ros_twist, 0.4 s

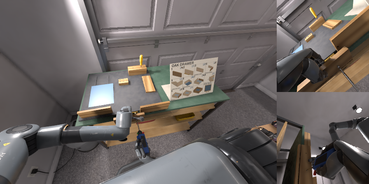R 256 -93 -3, 99 -14 7, 7 81 59, 36, tips 17 20 123, 26 71 125, 6 75 125, -14 67 121. L 427 -66 30, -1 -1 -100, -98 20 1, 11, tips 17 -33 123, 25 -62 124, 6 -61 125, -14 -60 121. Base. Camera 123 -26 635, 62 -22 -75, -33 -94 0

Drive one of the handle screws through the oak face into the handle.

right_twist: {linear: {x: -0.002, y: -0.001, z: -0.006}, angular: {x: 0.00, y: 0.00, z: 0.00}}
right_gripper: {position: 0.022}
right_thumb: {thumb_x: 0.000, thumb_y: 0.000, thumb_z: 0.000}
right_index: {index_x: 0.000, index_y: 0.000, index_z: 0.000}
right_middle: {middle_x: 0.000, middle_y: 0.000, middle_z: 0.000}
right_ring: {ring_x: 0.000, ring_y: 0.000, ring_z: 0.000}
left_twist: {linear: {x: 0.000, y: 0.000, z: 0.000}, angular: {x: 0.00, y: 0.00, z: 0.00}}
left_gripper: {position: 0.000}
left_thumb: {thumb_x: 0.000, thumb_y: 0.000, thumb_z: 0.000}
left_index: {index_x: 0.000, index_y: 0.000, index_z: 0.000}
left_middle: {middle_x: 0.000, middle_y: 0.000, middle_z: 0.000}
left_ring: {ring_x: 0.000, ring_y: 0.000, ring_z: 0.000}
cmd_vel: {linear: {x: 0.000, y: 0.000}, angular: {z: 0.000}}
